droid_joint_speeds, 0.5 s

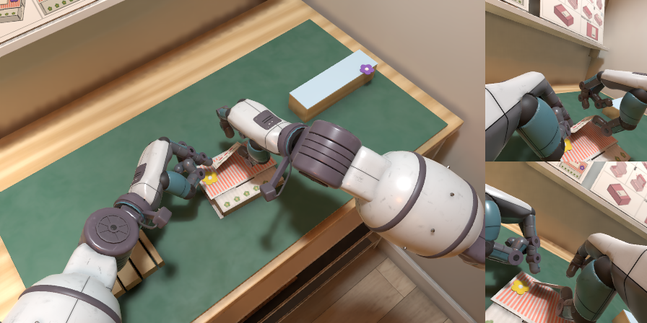R joints 25 16 -26 111 -9 -60 36, 705 -87 882, 39 6 -92, 92 -3 39, 10, tips 25 36 133, 26 79 135, 9 54 93. L joints 62 42 -75 89 125 -13 -18, 706 -8 882, -9 -78 -62, -91 32 -27, 0, tips 30 -54 100, 26 -60 154, 9 -54 93. Torso joints 536. Base. Camera 301 190 1579, 44 -31 -84, -61 -79 -2

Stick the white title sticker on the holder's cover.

[-0.09, 0.02, 0.01, 0.00, -0.04, 0.08, 0.03, 0.92, 0.000, 0.000, 0.000, 0.000, 0.000, 0.000, 0.000, 0.000, 0.000, 0.04, -0.06, -0.13, 0.02, -0.08, 0.13, 0.10, 1.00, 0.000, 0.000, 0.000, 0.000, 0.000, 0.000, 0.000, 0.000, 0.000, 0.000, 0.000, 0.000, 0.000]
